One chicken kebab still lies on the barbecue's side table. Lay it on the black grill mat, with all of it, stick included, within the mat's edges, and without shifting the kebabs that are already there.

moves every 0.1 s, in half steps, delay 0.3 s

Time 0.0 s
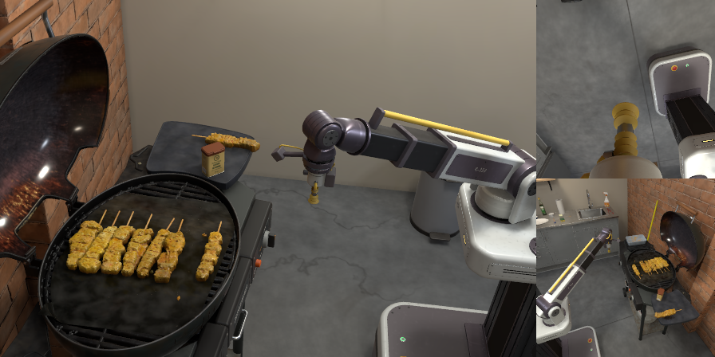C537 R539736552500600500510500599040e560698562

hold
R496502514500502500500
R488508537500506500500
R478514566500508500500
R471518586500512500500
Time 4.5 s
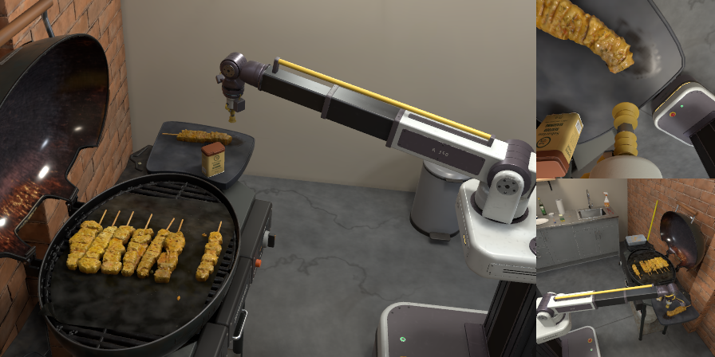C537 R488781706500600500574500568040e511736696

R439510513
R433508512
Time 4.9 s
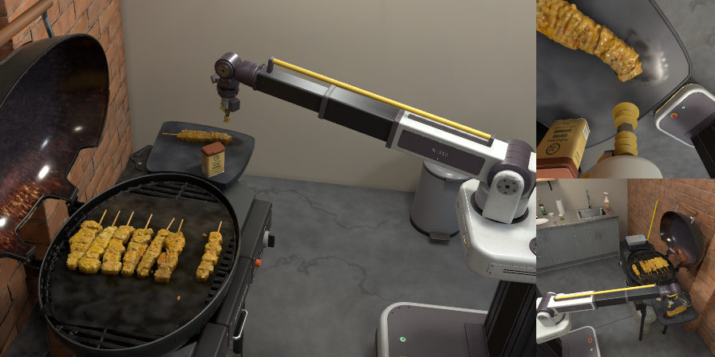C537 R482782707500600500574500568040e507737697

R439510513
R445508510
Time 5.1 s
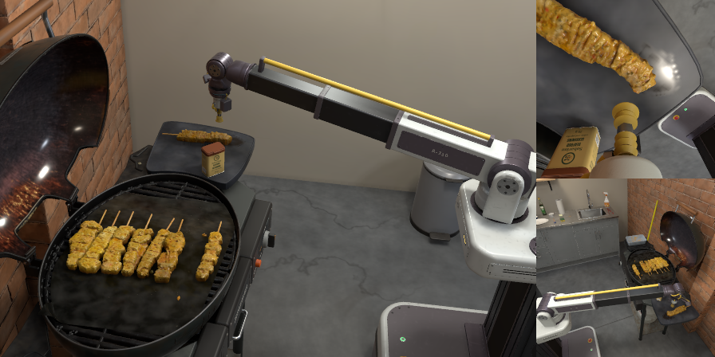C537 R474783708500600500574500568040e497738699

R465506507
R485502504
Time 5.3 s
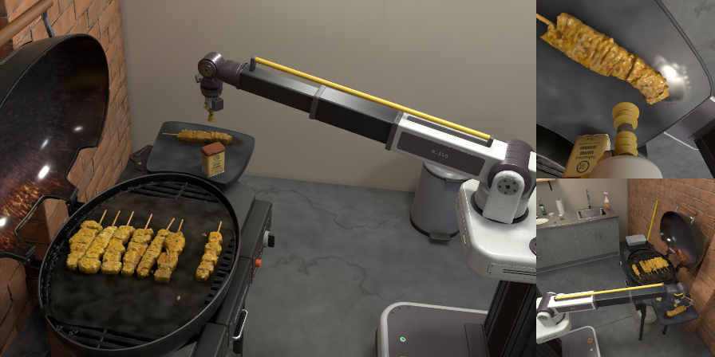C537 R469784709500600500574500568040e494738700

hold
hold
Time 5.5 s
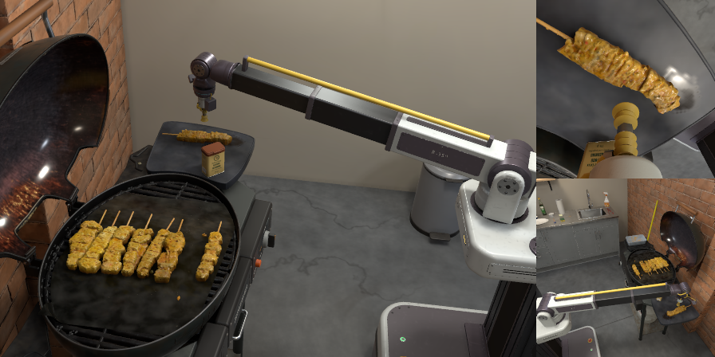C537 R464785710500600500574500568040e487739701

R496522508
R491542515
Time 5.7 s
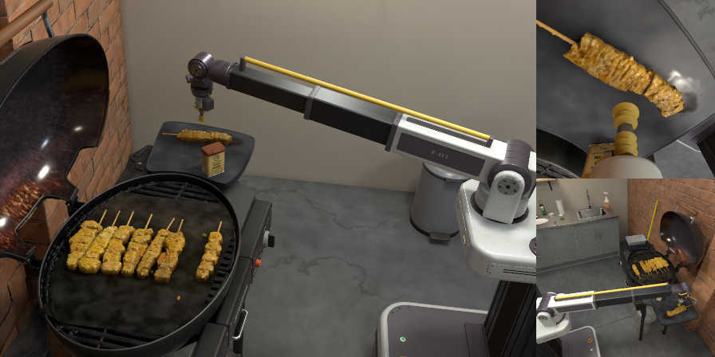C537 R463785711500600500574500568040e486739702

R490558516
R493558511
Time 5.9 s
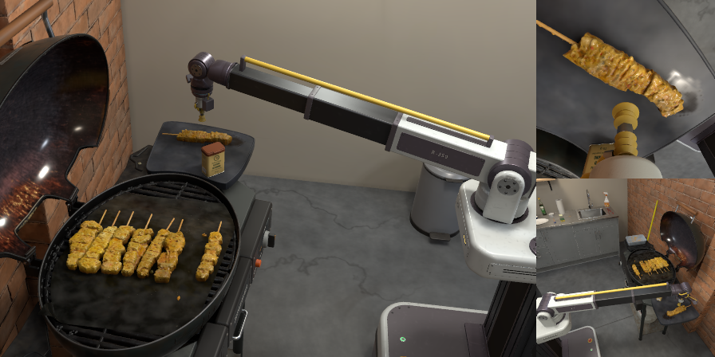C537 R463785711500600500574500568040e487739702

R498550504
R498540501500500500460
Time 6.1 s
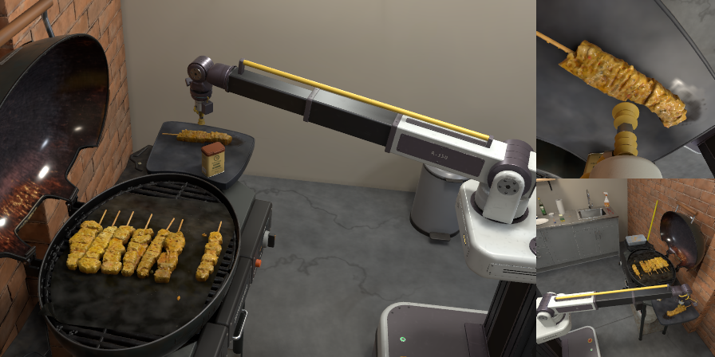C537 R462791713500600499574500568040e485745704

R500524500
R500516500
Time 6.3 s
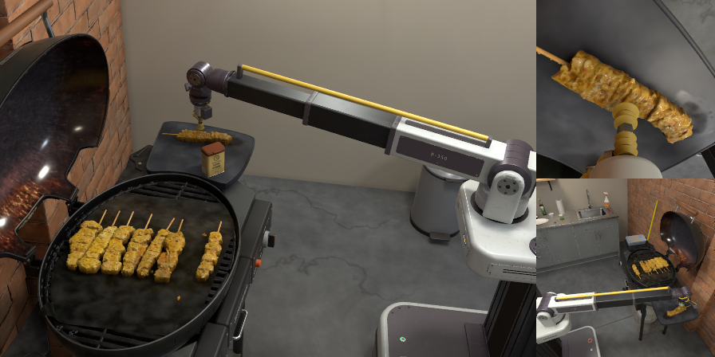C537 R462796713500600500574500568040e485747704

R500510500
hold
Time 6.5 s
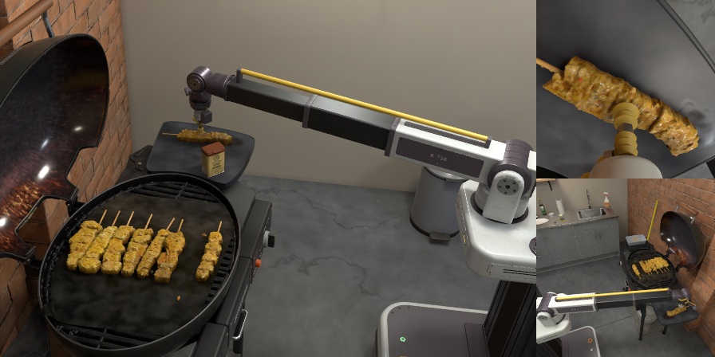C537 R462799713500600500574500568040e485751704

hold
hold
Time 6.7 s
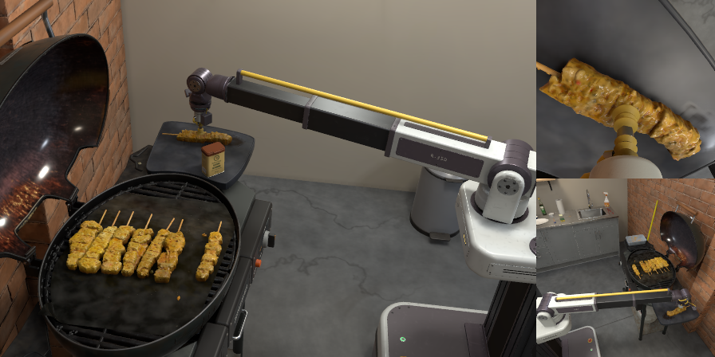C537 R462800713500600500574500568000e485752704

R500498500502500499500
R502490499
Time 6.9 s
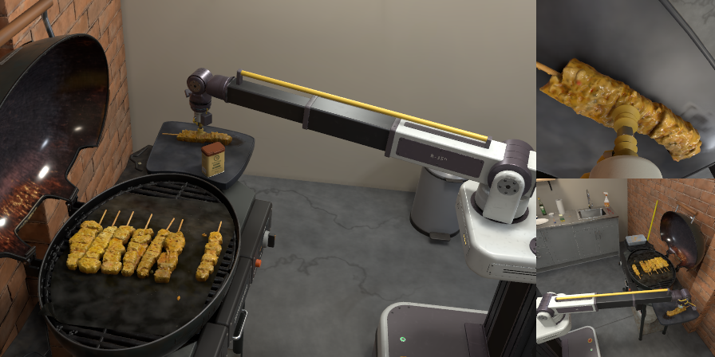C537 R462800713499600500574501568000e485753704

R500472500
R502454499
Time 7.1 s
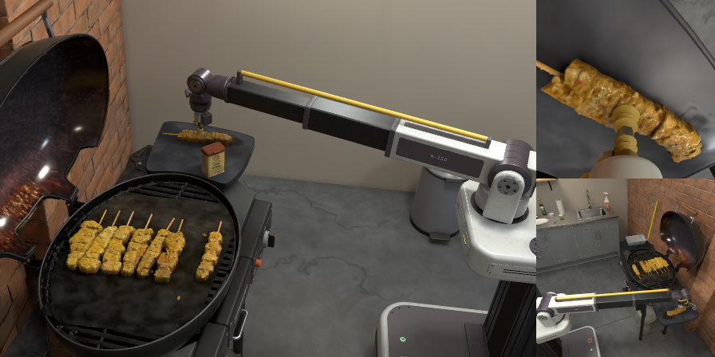C537 R462800713499600499574501568000e485753704

R500432500
R500414500
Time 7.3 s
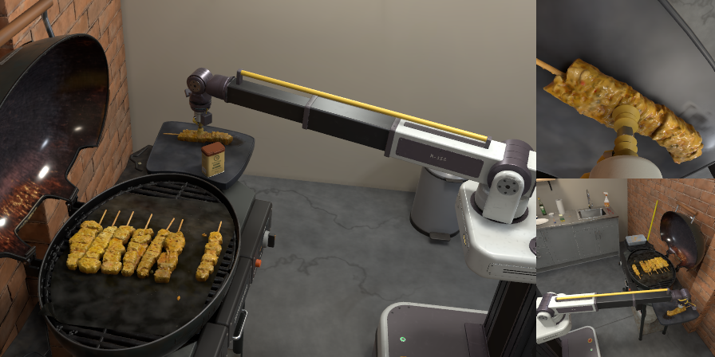C537 R462799713500600500574500568000e485752704

R500404500
R500408500
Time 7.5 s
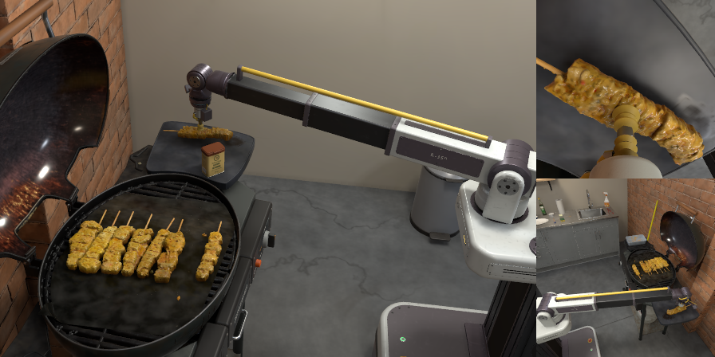C537 R462795713500600500574500568000e485749704

R500426500
R500446500
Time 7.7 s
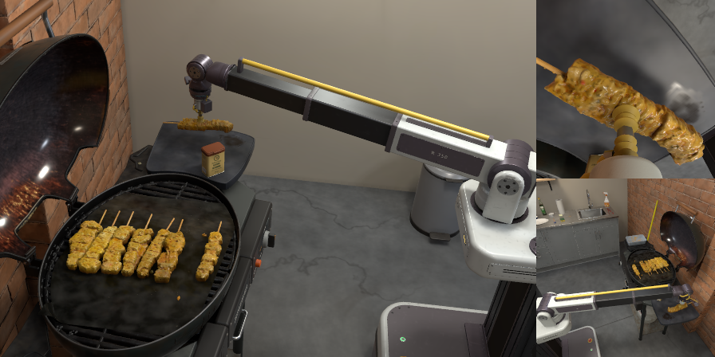C537 R462783713500600500574500568000e485738704

R500472500
hold
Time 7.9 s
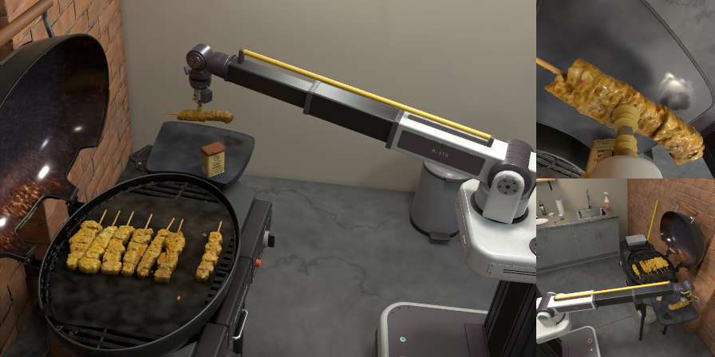C537 R462777713500600500574500568000e485734704

hold
hold
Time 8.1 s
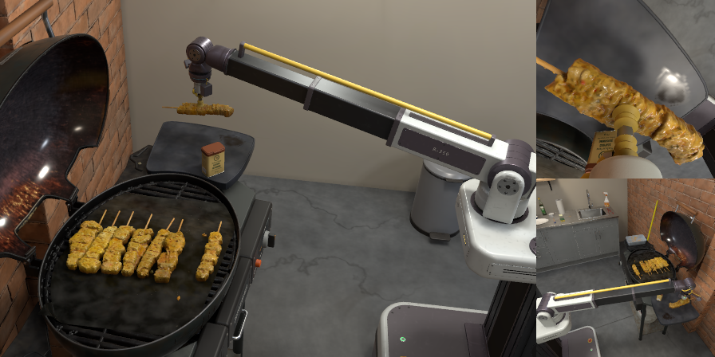C537 R462773713500600500574500568000e485729704

R497494480
R493490455
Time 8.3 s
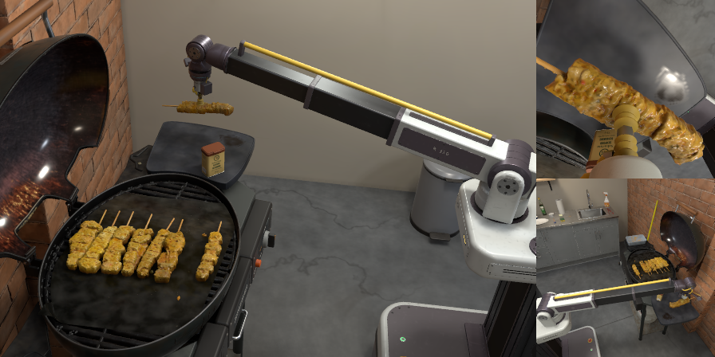C537 R462772713500600500574500568000e485728704

R487486426
R485486410
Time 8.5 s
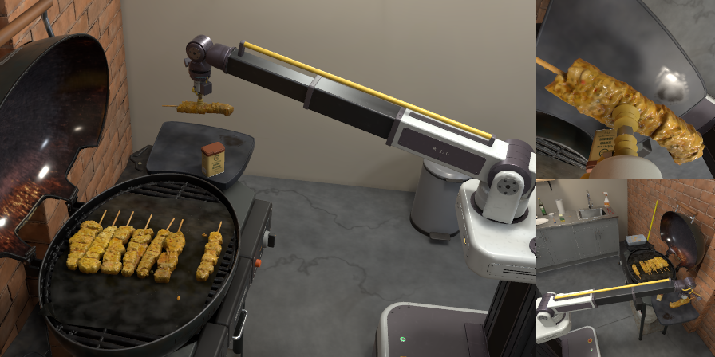C537 R462772712500600500574500568000e485727703

R484486393
R483488384
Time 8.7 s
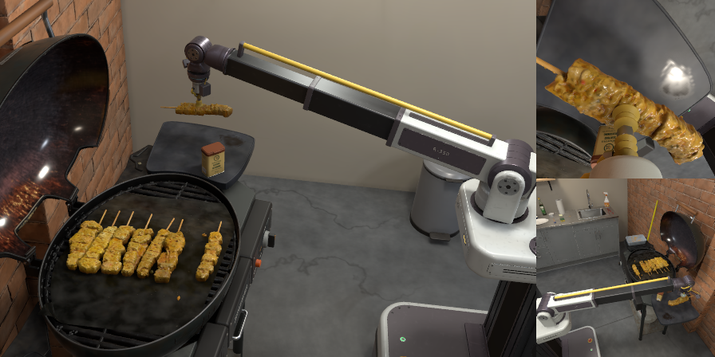C537 R461771706500600500574500568000e484726697

R482492380
R479496379
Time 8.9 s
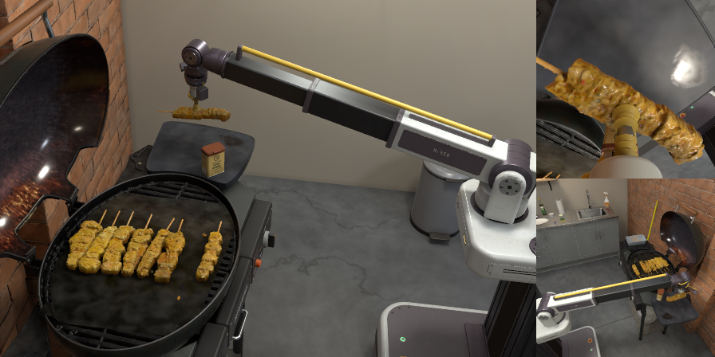C537 R459770699500600500574500568000e483726693

R480498378
R480498378500498500500
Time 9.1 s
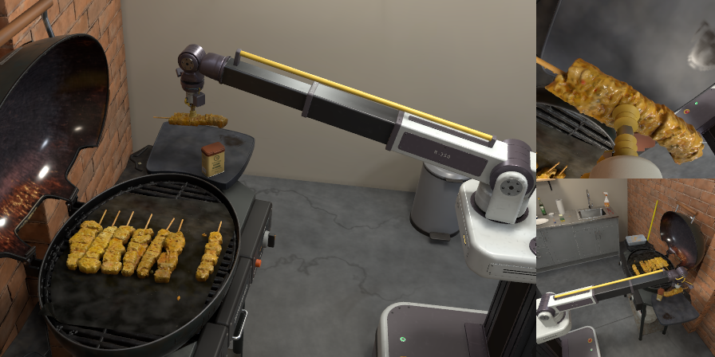C537 R457769685500600501574500568000e481725678

R482498380
R480498378
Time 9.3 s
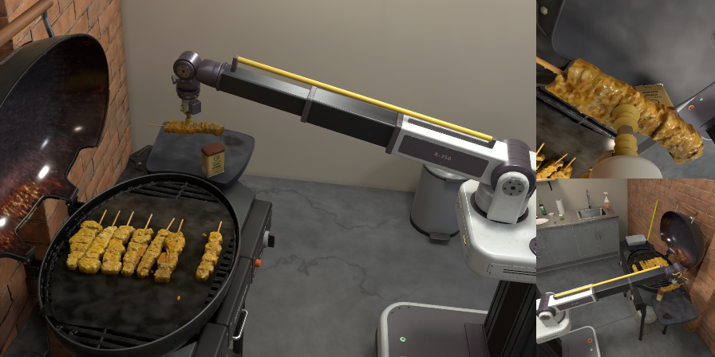C537 R455769673500600501574500568000e479724667

R480498378
R480498378
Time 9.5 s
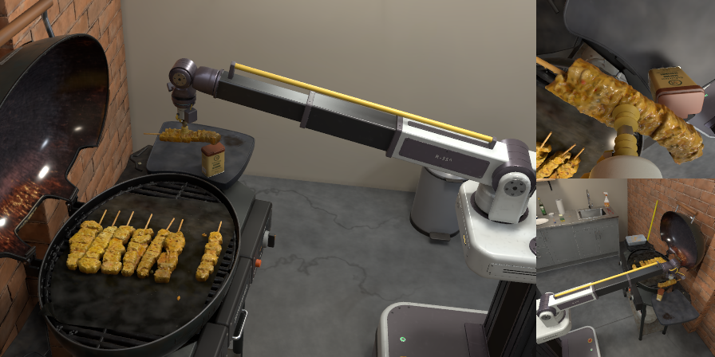C537 R453768661500600501573500568000e478724657

R480500378
R480500378
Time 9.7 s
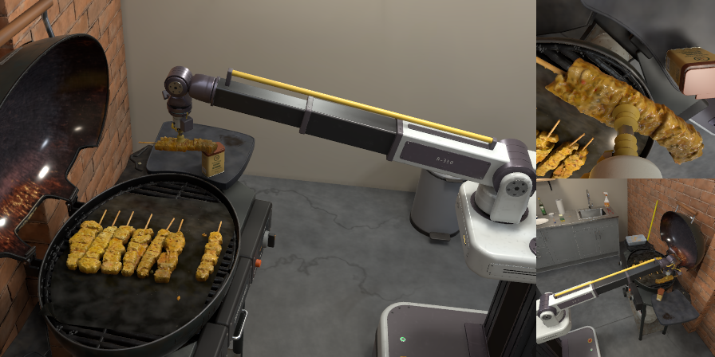C537 R452768652500600501573500568000e477724652

R480502378497498500500
R482504380
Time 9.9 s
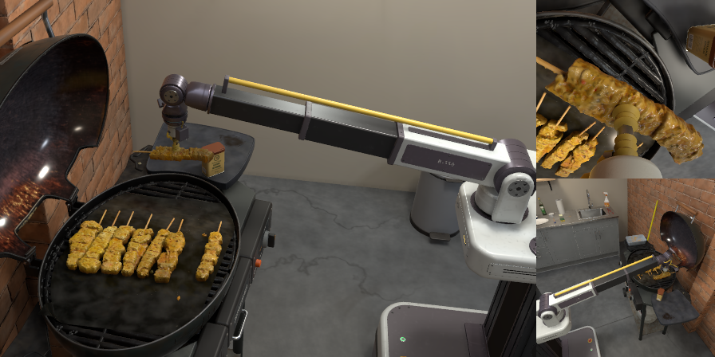C537 R450768641500600501573500568000e475724641

R480508381
R480510378
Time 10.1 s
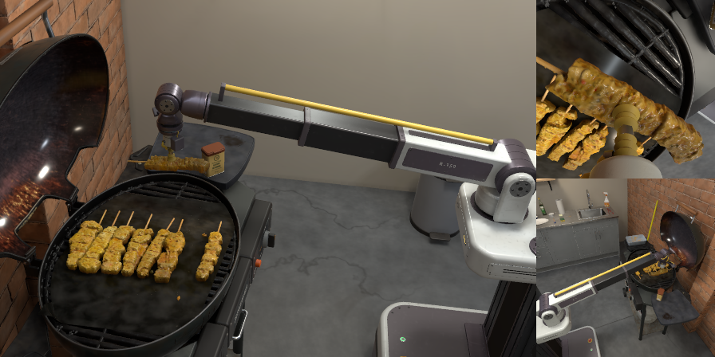C537 R447769626500600500573500569000e472724626

R480512381
R482512380
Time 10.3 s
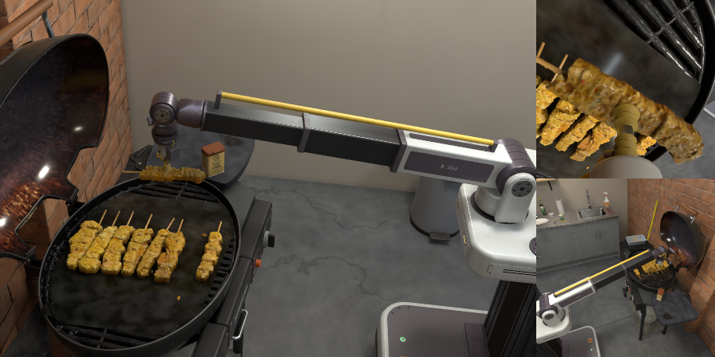C537 R446769614500600500572500569000e470725615

R482512380500498500500
R482512380
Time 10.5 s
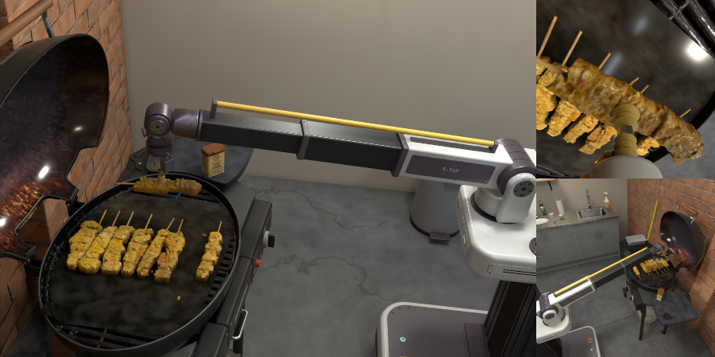C537 R444771603500600500572500569000e468726605

R480512381
R480512381
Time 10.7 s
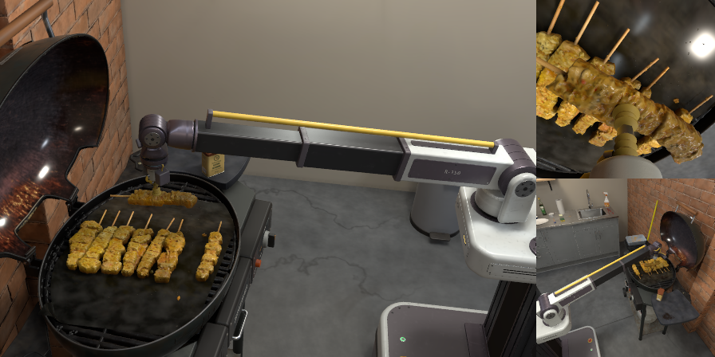C537 R442772591500600500572500569000e466727594

R480514378
R482514380
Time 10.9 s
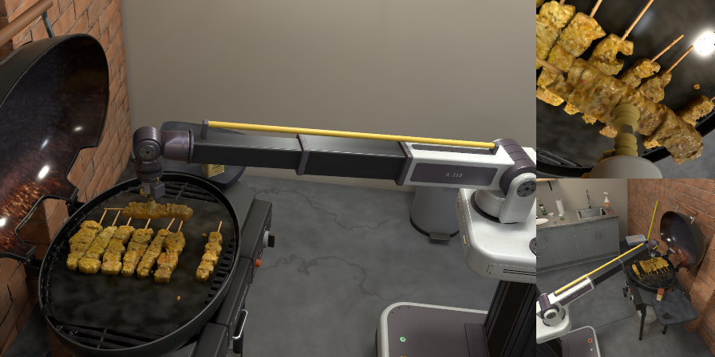C537 R440773580500600500572500570000e464728584

R480514378
R482514380
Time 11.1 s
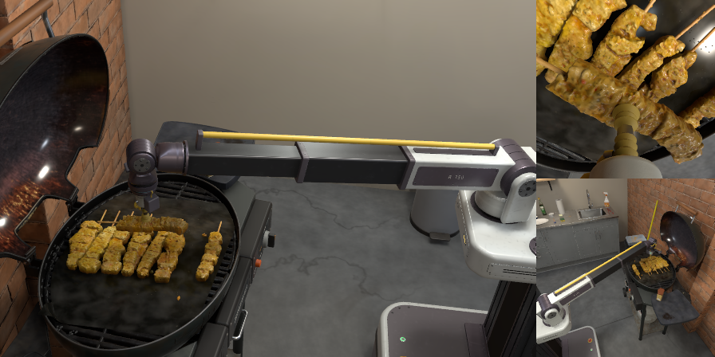C537 R438774571500600500572500570000e463729579

R481516382
R481522385500498500500
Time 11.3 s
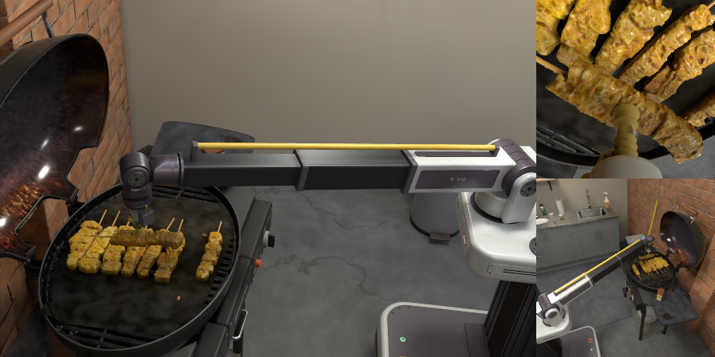C537 R436776556500600500572500570000e460731563

R484538398
R487556419
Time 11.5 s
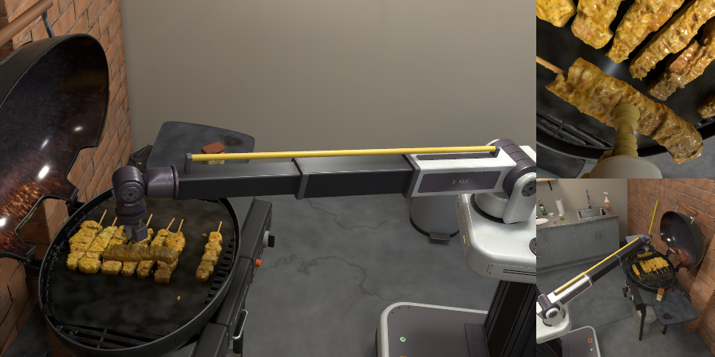C537 R434778545500600500572500570000e458732552

R492566448
R495566471
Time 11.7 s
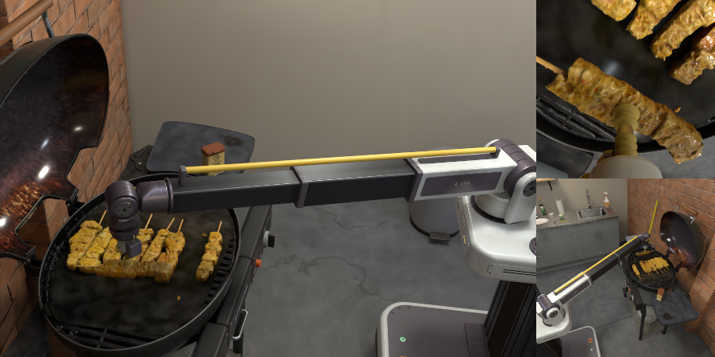C537 R432781534500600500571500570000e456735542

R499554488
R500542497
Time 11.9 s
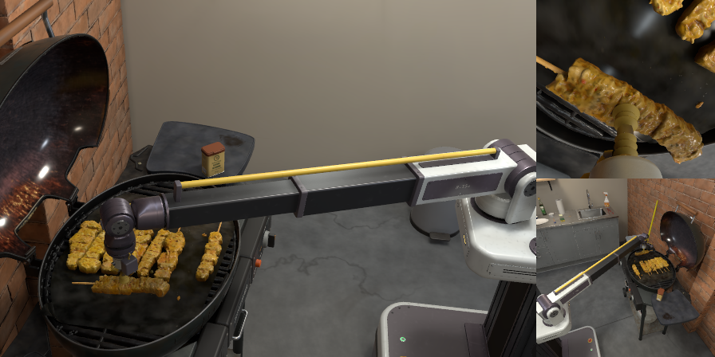C537 R431787528500600500571500570000e455741537

R501526502
R500516500
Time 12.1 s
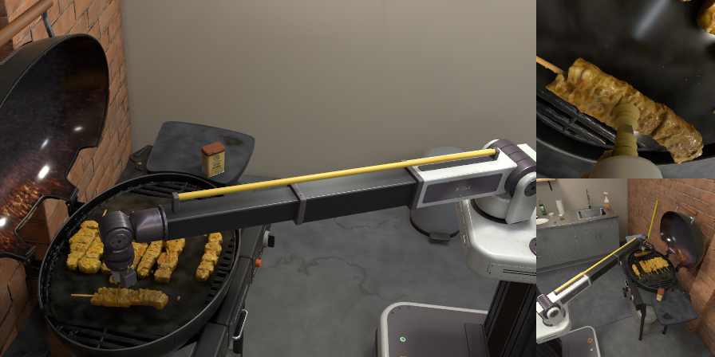C537 R431792527500600500571500570000e455744536

hold
R500504500
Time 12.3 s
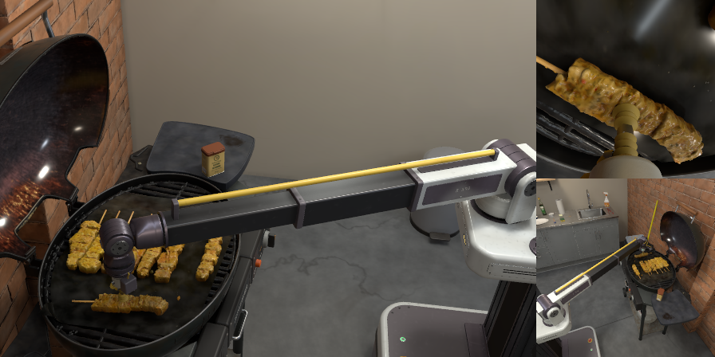C537 R431796526500600500571500570000e455749536

hold
hold
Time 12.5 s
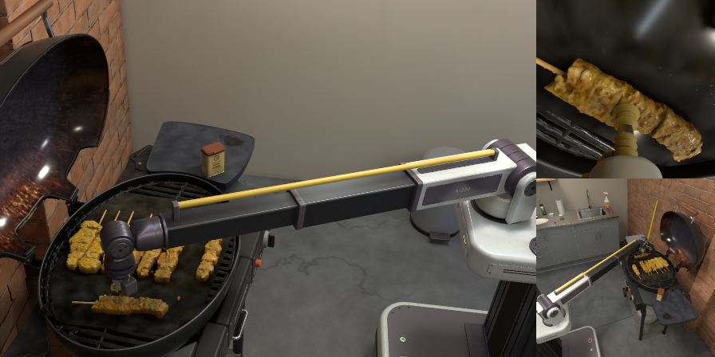C537 R431797527499600500571501570000e455750536

R500502500502500499530
hold
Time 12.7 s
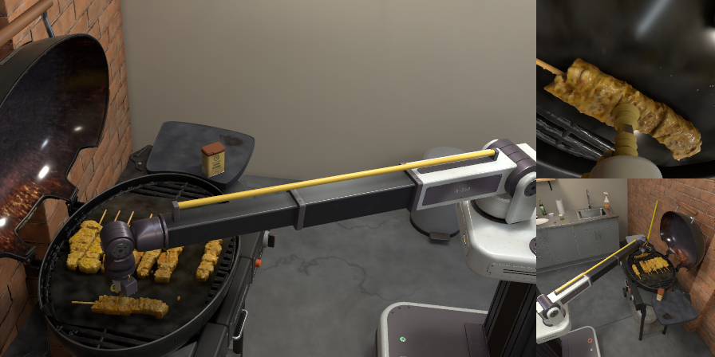C537 R431797527499600500571501570000e455750536

hold
R500500500
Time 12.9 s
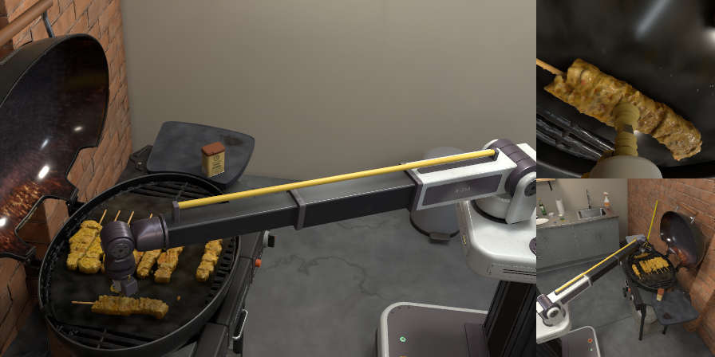C537 R431797527499600500571501570000e455750536

R500494500
R500486500
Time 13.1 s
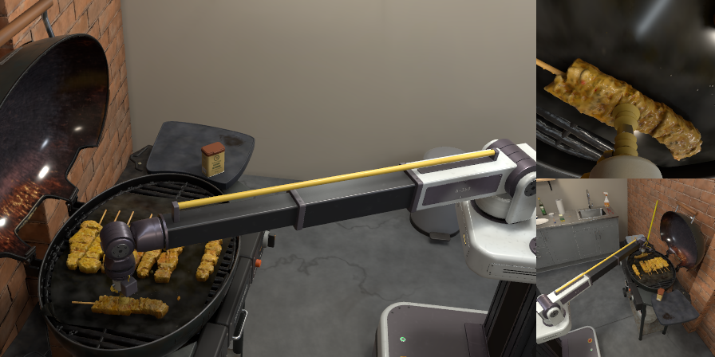C537 R431797527500600500571500570040e455750536

R500468500
R501448502
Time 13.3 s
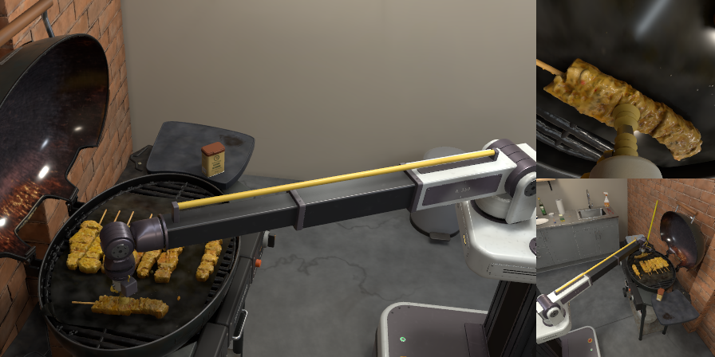C537 R431797526500600500571500570040e455750536

R511422504
R523406510
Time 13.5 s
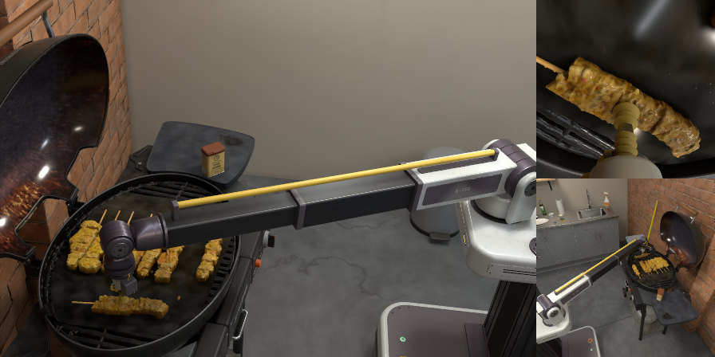C537 R431795526500600500571500570040e455748535

R544406517
R557414521
